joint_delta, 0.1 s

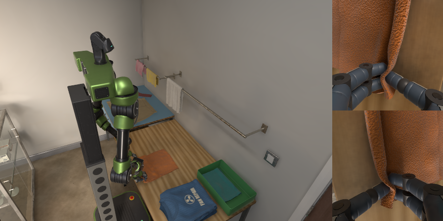R joints -52 -30 89 12 -63 44, 201 -107 21, 49 8 -87, 87 -1 49, 0, tips 0 -5 140, 12 9 144, -12 9 145. L joints -52 -30 89 12 -63 44, 203 105 21, 49 -9 -87, -87 0 -49, 0, tips 0 5 140, 12 -9 144, -12 -9 144. Torso joints 839. Base. Camera -167 -1091 1349, 42 73 -54, 88 -48 3

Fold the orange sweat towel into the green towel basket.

R507488530487492495500t500522487i500479489m500478489 L507489526488496499500t500480488i500519491m500519490 B500500500
